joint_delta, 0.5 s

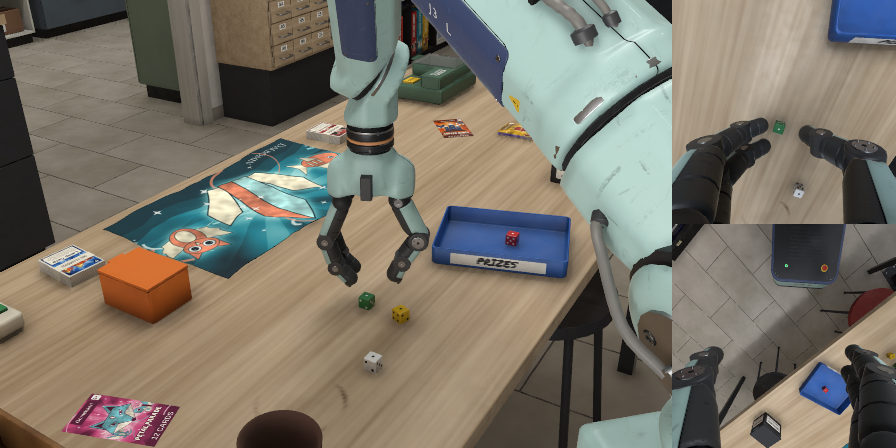R joints -21 25 -5 107 -39 65 -77, 529 -130 270, 0 0 -100, 0 100 0, 152, tips 0 -92 177, 15 90 178, -15 90 178. L joints 9 50 1 87 -44 52 70, 655 301 62, 0 0 -100, -37 -93 0, 37, tips 0 31 176, 15 -29 178, -15 -29 178. Torso joints 512. Camera -196 492 578, 88 -15 -46, -18 -98 -4

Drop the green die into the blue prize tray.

L511498495512501485497499t500500500i500499499m500500500
